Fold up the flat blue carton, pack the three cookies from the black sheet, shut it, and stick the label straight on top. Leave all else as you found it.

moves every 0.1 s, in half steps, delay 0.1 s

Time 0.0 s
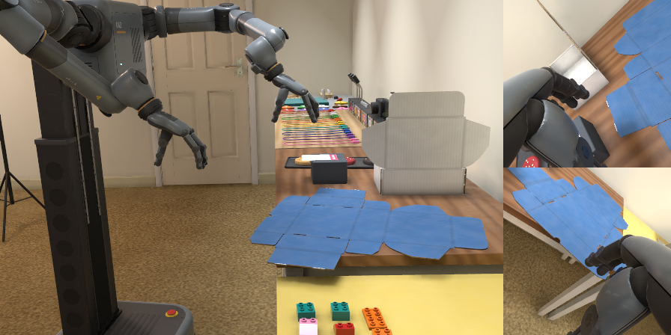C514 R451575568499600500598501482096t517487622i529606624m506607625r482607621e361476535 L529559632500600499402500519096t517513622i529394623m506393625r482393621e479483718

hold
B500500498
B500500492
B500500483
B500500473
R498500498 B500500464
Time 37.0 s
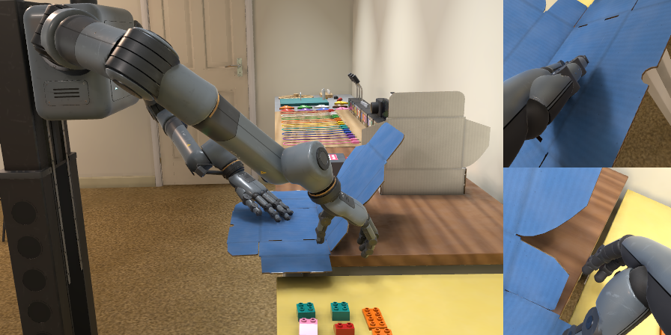C514 R542606504487594533599515497071t517504624i528591624m506592625r483592621e457510455 L496620579508600495419509559028t558397574i533358597m506347602r478355597e425551668

R500506529t500504500i499494500m500495500r500496500
R502498533t500503500i499494500m500495500r500496500
R498496532500500498500t500506500i500497500m500499500r501493500
R485494525502500492500t501517499i499492500m500496500
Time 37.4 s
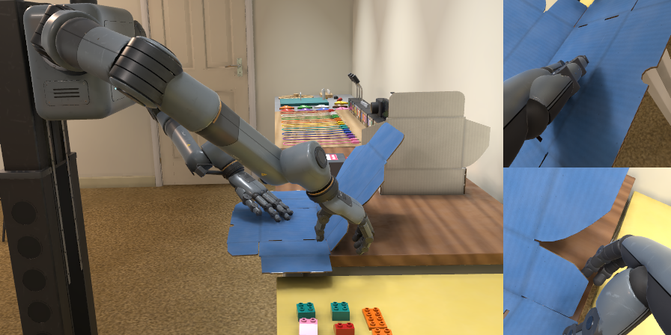C514 R542606511488594533599514497060t517509624i527585625m506586625r484587621e457512456 L496620579508600495419509559028t558397574i533358597m506347601r478355597e425551668

R470490518503500484500t500504500i500496500m500495500r500497500 Lm500528522
R457488510503502476500t500504500i500495500m500496500r500498500
R450490506502502470500t500503500i500495500m500496500r501493500
R449496508496500467500
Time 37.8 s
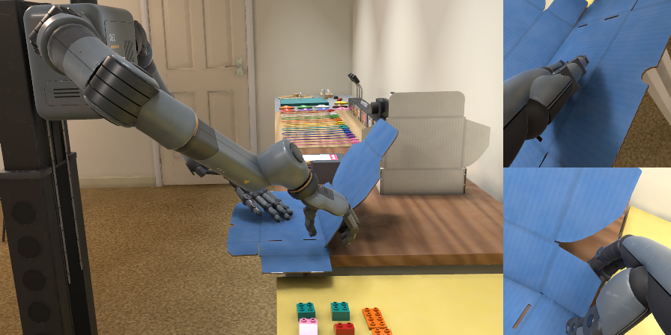C514 R533604514503594533600498497048t517517623i527580625m506582625r484581621e443521449 L496620579508600495419509559028t558397574i533358597m506347601r478355597e425551668

R454500513488502467500t500509499i499493500m500496500r501494500
R462500525481504472500t501514498i499490499m500495499e451550502
R469500535480504478500t501509498i499493499
R478504540479504482500t501508498i500494499
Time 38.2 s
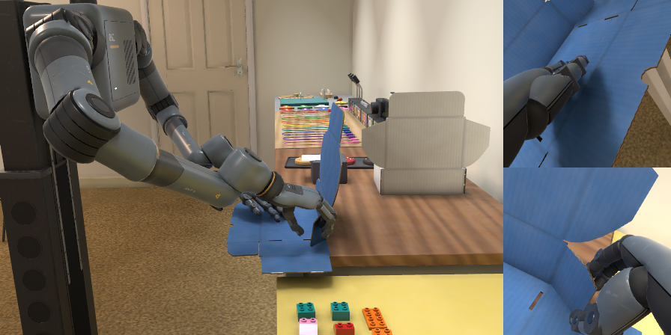C514 R526603517522595523598478497031t518528622i526573625m506577624r485576621e433531448 L496620579507600495419509559028t558397574i533358597m506347601r478355597e425551668

R485506544478506485500t499493502i500501501m500498501r500496500
R498504553477506491500i500502501m500496501
R511504555480506498500r501494499
R522506555483504503500m500495500
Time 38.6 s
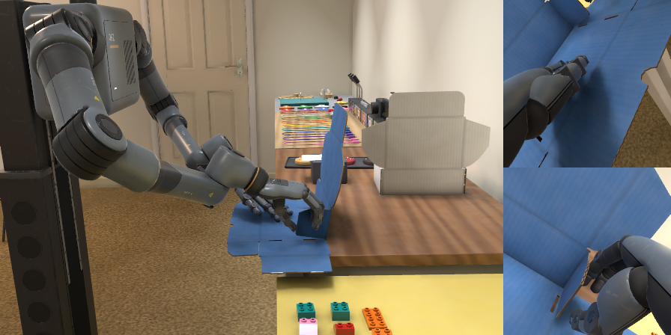C514 R524603527532595505595468497033t517524624i526573625m506573625r485571621e435541456 L496620579507600495419509558028t558397574i533358597m506347601r478355597e425551668

R528510553489502506500m500495500r500494500
R535512548m500495500e544514546
R538516542498500502500m500495500r500496500e538510542
R538520532t500501500i500498500m500499500
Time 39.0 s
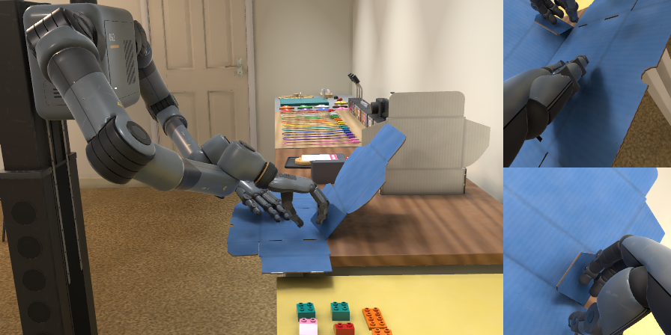C514 R530605536530596500595470497031t517523624i526573625m506568625r486566621e442544464 L496620579507600495419509559028t558397574i533358597m506347601r478355597e425551668

R531520520t500509498i500494499m500499499
R515514505t501519495i499489497m500496498r500499500
R499502494t502519495i499490497
R478488479t502522493i499488497m500493498
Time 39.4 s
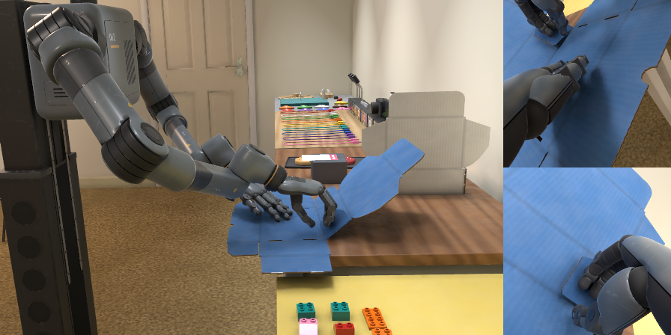C514 R534608540530595499595470497009t518538620i525563622m506564623r486564621e446546470 L496620579507600495419509559028t558397574i533358597m506347601r478355597e425551668

R464480466t502513495
R462482456502498498500t500501500i500498500m500497500r500501500
R469484449502494498500t500496502i500500501m500500501e464470444
R483480452499482504500t499493503i500502501m500502501e479450443
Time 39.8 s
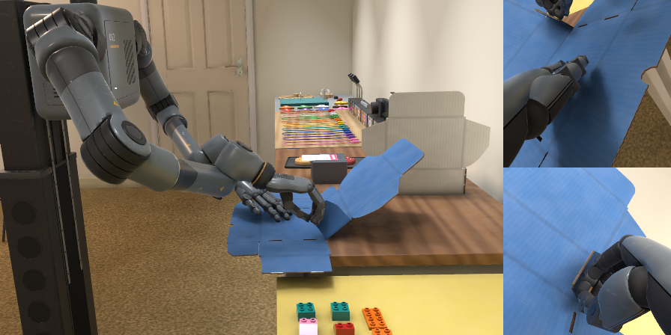C514 R526603531531595501595469499000t518545618i525559622m506559623r486565621e439542459 L496620579507600495419509559028t558397574i533358597m506347601r478355597e425551668

R496470456498470510500t499487505i500505502m500505502r500501500e491430443
R504460458497462516500t499485504i501506502m500506502r500501500
R506458460495456515500t499487503i501506502m500505501r500502500
R509466473495454515500
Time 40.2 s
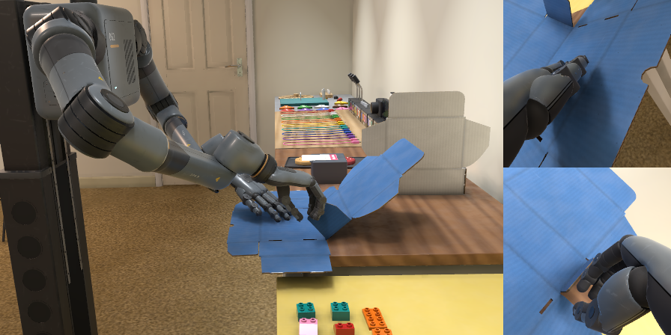C514 R525596523523597505595477521015t517532623i525564624m506565625r486566621e438529450 L496620579507600495419509559028t558397574i533358597m506347601r478355597e425551668

R513476486497454516500t500496500m500502500
R518484500499456514500t500498500i500501500
R519490506499456514500t500498500i500501500m500502500r500501500
R518494510499458514500i500501500m500501500
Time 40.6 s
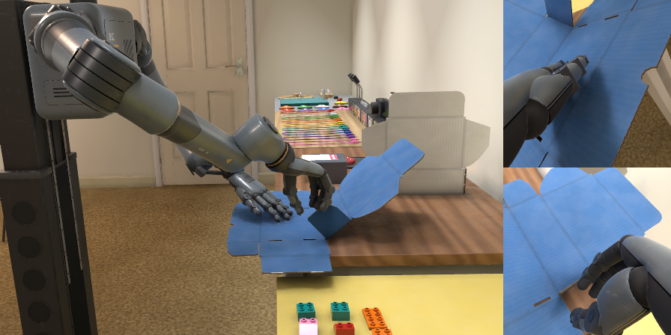C514 R526591520510599509585487552023t517527623i525567625m506567625r486567621e443512446 L496620579507600495419509559028t558397574i533358597m506347601r478355597e425551668

R516496511500462512500
R511500516502466513500t500499500i500501500m500501500r500501500
R509502514500472510500
R518496502499478506500
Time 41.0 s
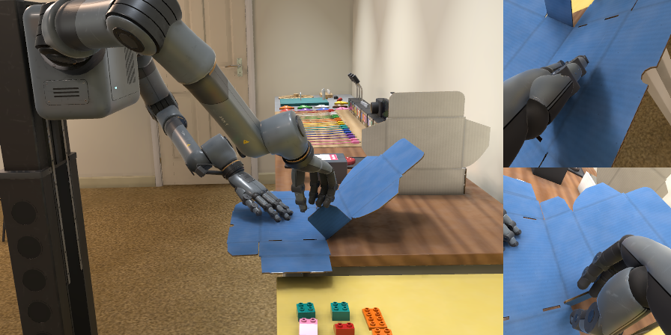C514 R528590524499599512568492573026t517526623i525568625m506568624r486568621e459491455 L496620579508600495419509559028t558397574i533358597m506347601r478355597e425551668

R522494494497480505500t500499500i500501500r500501500e552428596
R522492500498472508500e536478566
R516498511500462512500t500499500e528514544
R516500513499456514500t500498500i500501500m500501500r500501500e529532540
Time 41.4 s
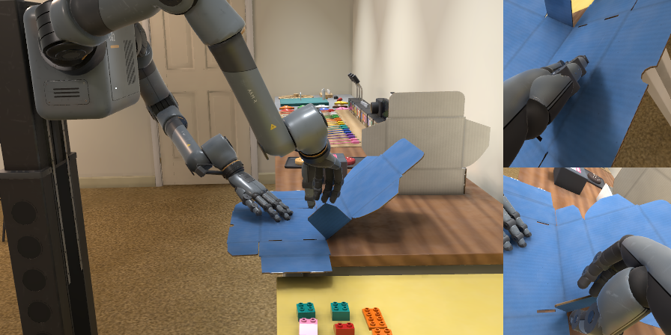C514 R532588525491599510549495587027t517525623i525569625m506569625r485569621e472477476 L496620579507600495419509559028t558397574i533358597m506347601r478355597e425551668

R517502516499454516500t500499500e528544542
R519500518501454516500t500498500i500502500m500502500r500502500e527554546
R521498518501456515500r500501500e525562548
R516498511500468508500e518550534
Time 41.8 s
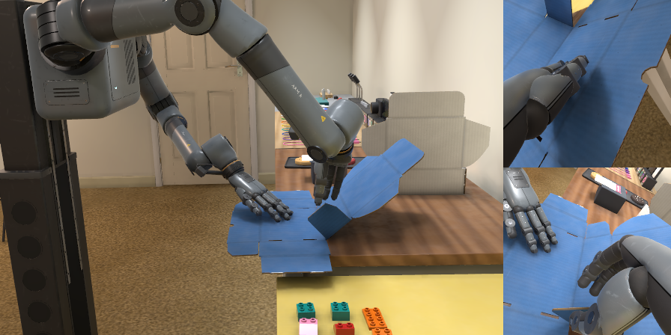C514 R535587527479598505521499598030t517524623i526570625m506570625r485571621e477484484 L496620579507600495419509559028t558397574i533358597m506347601r478355597e425551668

hold
hold
hold
hold
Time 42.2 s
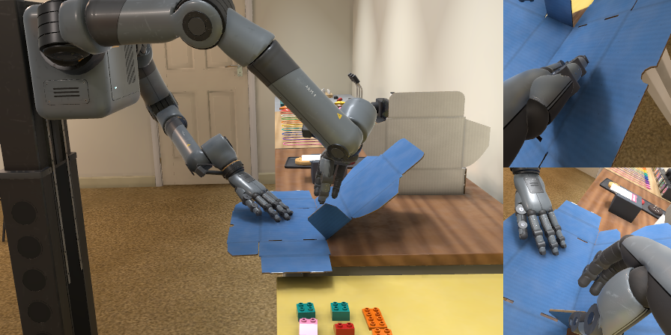C514 R536587528477597503511500599031t517523623i526571625m506571625r485571621e479491488 L496620579507600495419509559028t558397574i533358597m506347601r478355597e425551668

hold
R508516500t500501500i500498499r500499500e500522498 Le523498498
R512532500t501505499i500496499m500499499r500497500e500544498
R515542499t500502500i500498500m500498500r500498500e502558502
R516542499t500502500m500499500r500497500e499560506
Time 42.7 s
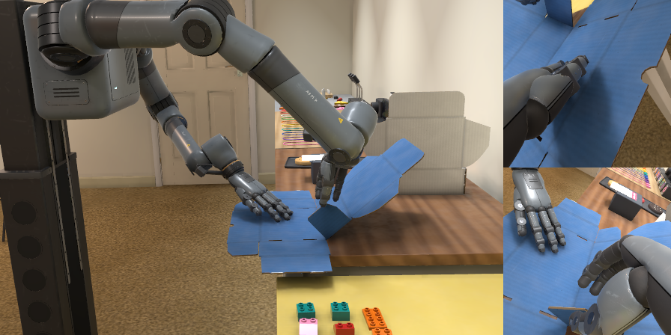C514 R537591528477597503511500599027t517525623i525568624m506570624r485569621e479498488 L496620579507600495419509559028t558397574i533358597m506347601r478355597e425551668

R515542499t500506499i500497499m500498500e498562510
R513538498t500499500i500499500m500500501e496560509
R508524500t500504500i500496500m500498500e498538508
Rt500498501i500500501e500512502
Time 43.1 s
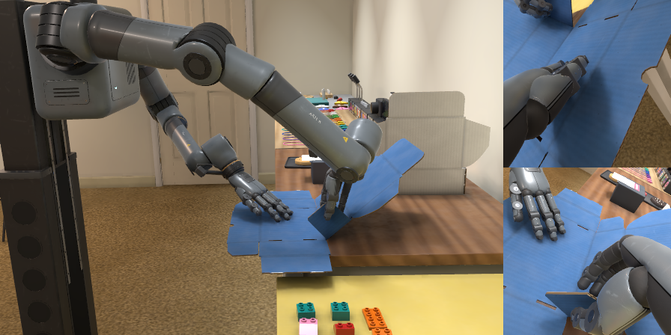C514 R539598528477597503511500599023t517528623i525566624m506569624r486567621e478508489 L496620579507600495419509559028t558397574i533358597m506347601r478355597e425551668

Rt500503500i500499500
Rt501508498i500496499m500496499r501494500
Rt500503500i500495500m500495500r500495500
Rt500502501r500495500
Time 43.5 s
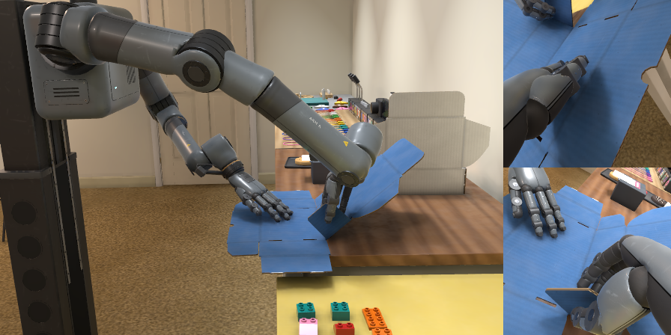C514 R539599528477597503511500599019t517530623i525565624m506567624r486566621e478509490 L496620579507600495419509559028t558397574i533358597m506347601r478355597e425551668

Ri500497500m500496500r500495500
Rt500502501i500495500m500496500r500495500
Rt500504500i500495500m500496500r500495500
Rt500505500i500496500m500496500r500494500
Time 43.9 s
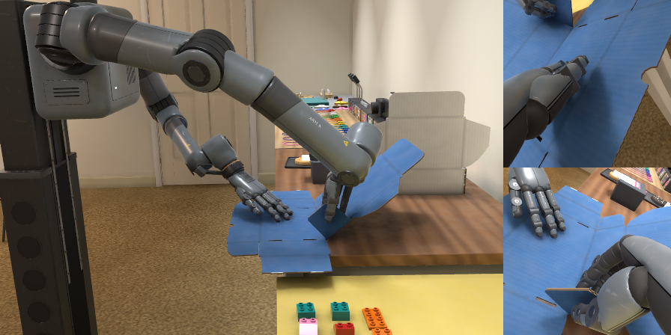C514 R539599528477597503511500599010t517533624i525559625m506560624r486558621e478509490 L496620579507600495419509559028t558397574i533358597m506347601r478355597e425551668

Ri500495500m500496500r500499500
Rt499500500i500495500m500495500
Rm500496500
Rm500495500
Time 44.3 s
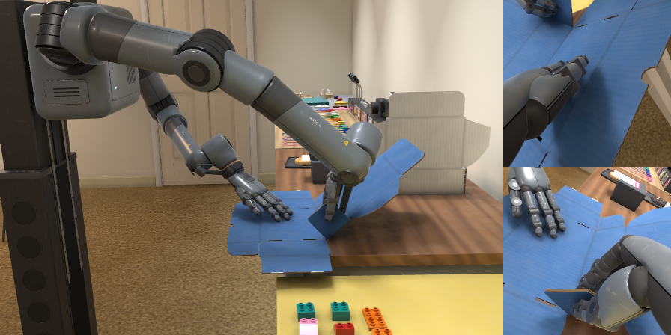C514 R539599528477597503511500599003t517535624i524554625m506556624r486558622e478509490 L496620579507600495419509559028t558397574i533358597m506347601r478355597e425551668

R504504499t501507498i500498499m500500499r500498499
Rt502515496i500495498m500499499r500497499
Rt502520493i499492496m500498498
R500504500500502500500i499491496m500496498r500496498
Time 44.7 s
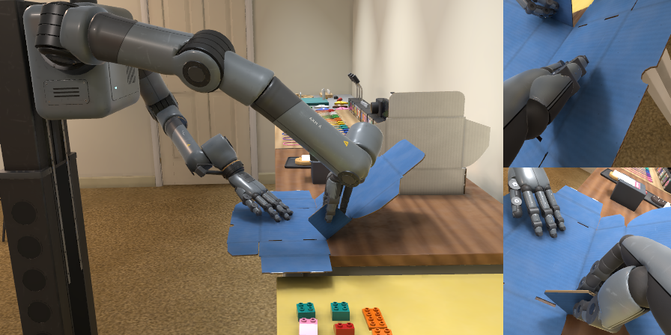C514 R540599528477597503511500599000t517537623i524551624m506555624r486558622e478510490 L496620579507600495419509559028t558397574i533358597m506347601r478355597e425551668

R491506502498506489500t502516494m500495498
R480504506496512479500i499490496e486446430
R472504509495514473500r500497499e472458415
R469506510494516468500
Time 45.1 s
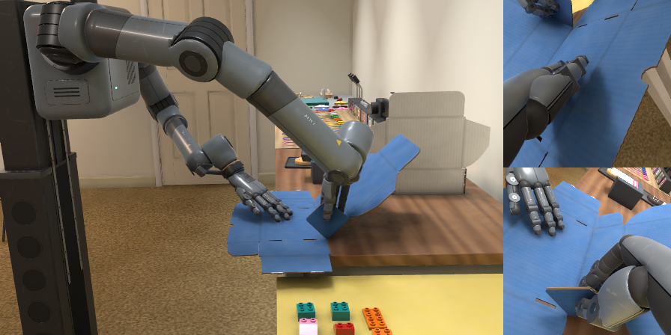C514 R538599529485599502516500599000t516538623i524551624m506555624r487557621e477503483 L496620579507600495420509559028t558397574i533358597m506347601r478355597e425551668

R471510513495516466500
R469512514493516466500
R471516513492516468500
R473518513492518470500
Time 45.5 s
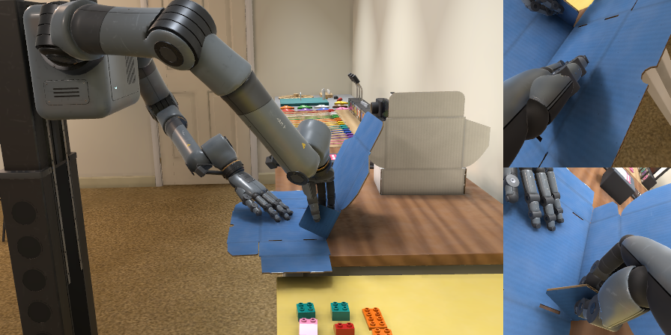C514 R532601531510599497527500596000t516538623i524552624m506554624r487556621e470498468 L496620579507600495419509559028t558397574i533358597m506347601r478355597e425551668

R477520514489516471500
R481524515491514474500
R485526511494510480500
R493532505
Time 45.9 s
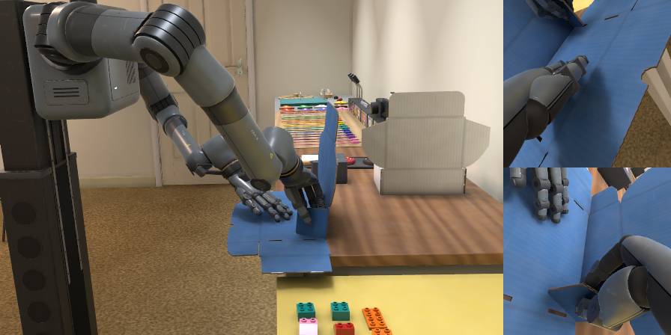C514 R528604533531594487538500592000t516538623i524552625m506553624r487555620e466501463 L496620579507600495419509559028t558397574i533358597m506347601r478355597e425551668

R500538502498502498500t503516495i499488495m500498499
R502548502
R504550503
R504550501t506517494i499490495
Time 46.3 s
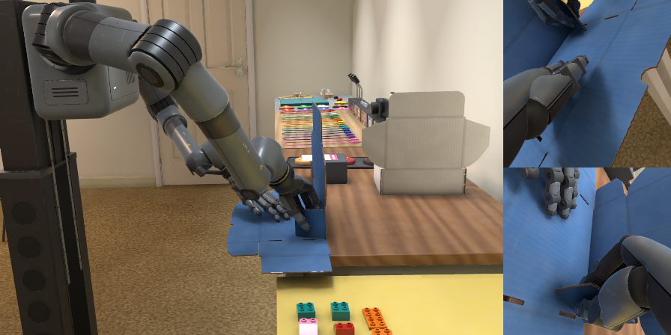C514 R527610534536592485541500591000t514537623i524551624m506553623r487554620e465508464 L496620579507600495419509558028t558397574i533358597m506347601r478355597e426551668

R502540498 L492518511
Rt504519493i499493497 L492500511
L494484509507500514500
L496472507506500509500m500525518
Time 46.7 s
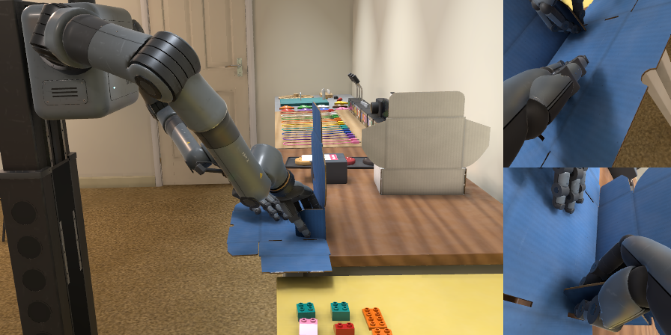C514 R527611534536592485540499591000t515536624i524550623m506552623r487554620e464510464 L495618579506600496419507558026t558397574i533358597m506351606r478355597e426550668

L501464504500496502500m500521514
R501534496 L507458497492492490500m500513507
L514452491487490481500m500490493
L517452485484488476500m500478484
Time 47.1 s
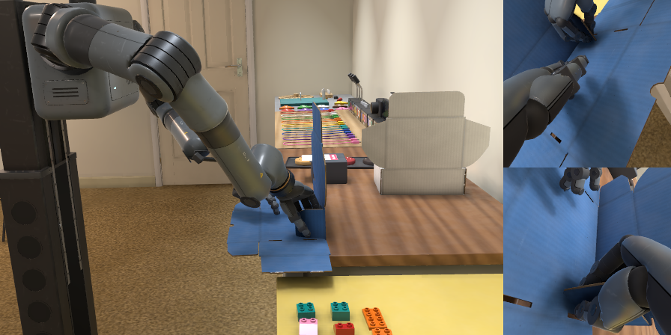C514 R527611534536592485541499591000t514535624i524549623m506551623r487554620e464510464 L495609580509599494418510556013t558397574i533358597m506376624r478355597e424548671

L524452484485486475500m500478484e452522484
L527450479483486472500e454528474
L533448476485486471500m500491492
L540448473487484471500m500493494
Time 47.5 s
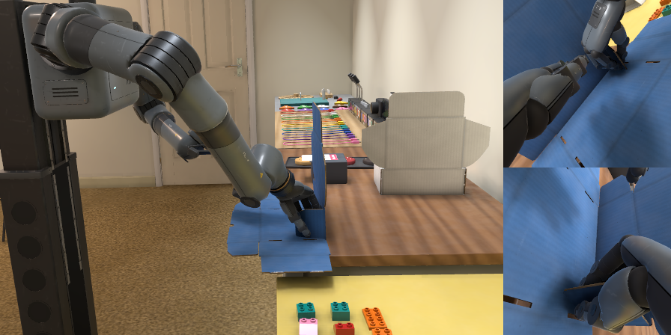C514 R527611534536592485541499591000t514535624i524549623m506551623r487554620e465510464 L499598576529595485417533545025t558397574i533358597m506354608r478355597e414552668

L545448470487484471500
L545448468487484471500
L543450470489484475500m500499499
L538458475490486478500m500499498
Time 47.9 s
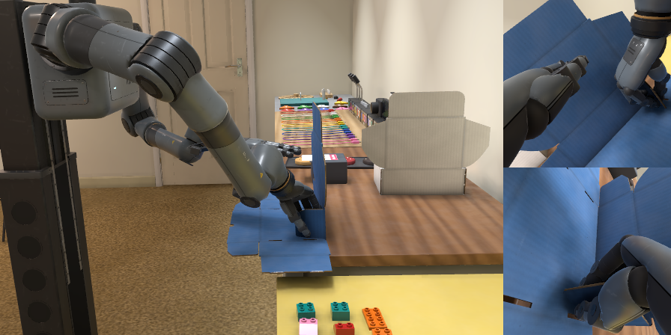C514 R527611534536592485541499591000t514535624i524549623m506551623r487554620e465510464 L508584569553583481423556530028t558397574i533358597m506347602r478355597e407563652

L528474483493492484500
L516492493m500499498
Lm500498498
Lm500499498
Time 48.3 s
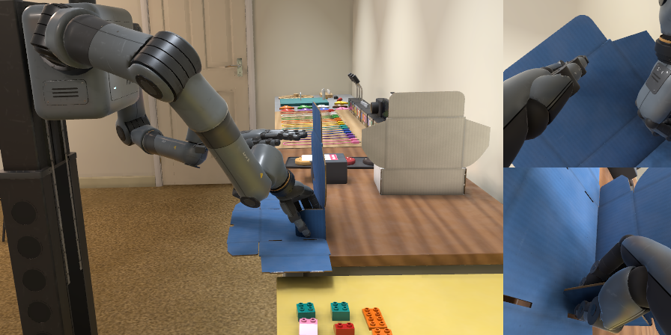C514 R527611534536592485541499591000t514535624i524549623m506551623r487554620e465510464 L512578566561577481427564523027t558397574i533358597m506348603r478355597e406565647

Lm500498498
hold
Lm500500499
L510506500
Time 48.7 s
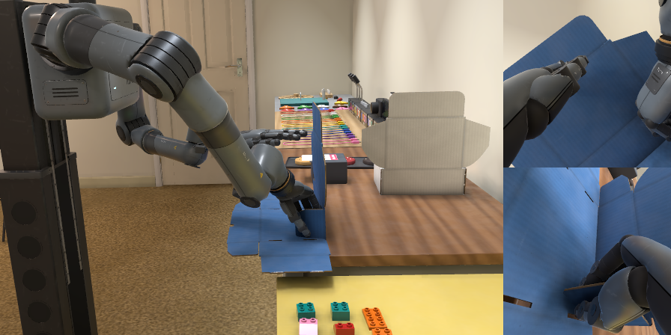C514 R527611534536592485541499591000t514535624i524549623m506551623r487554620e465510464 L512578566561576480427564523029t558397574i533358597m506346601r478355597e406565647

L514508501m500501500
hold
hold
hold
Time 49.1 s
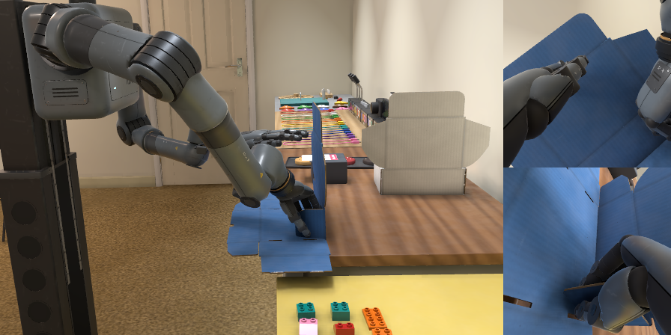C514 R527611534536592485541499591000t514535624i524549623m506551623r487554620e465510464 L513579566561577480427564523028t558397574i533358597m506347601r478355597e406565647

R501532494
hold
hold
R501534496
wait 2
Lt503502501i500501502m500500501
Lt518519511i499509509m500506506r500502502
Lt521547530i498520518m500518515r501510510
Lt500576544i497527521m500536521r503524518
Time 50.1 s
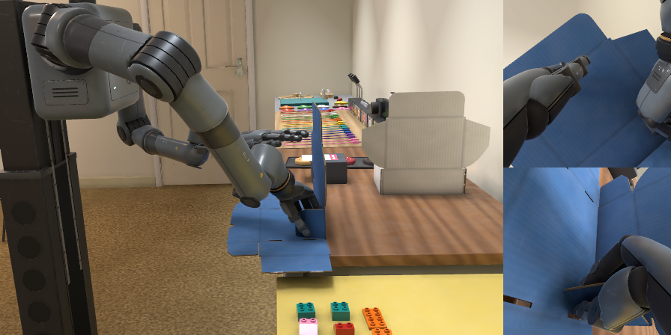C514 R527611534536592485541499591000t514535624i524549623m506551623r487554620e465510464 L513579566561577480427564523030t563401576i533360600m506348603r478356598e406565647

Lt457591540i497525517m500535516r503524517
Lt441574521m500526508r502520512
Lt457541505i499510505m500513503r502515507
Lt482520497m500505501r501512504
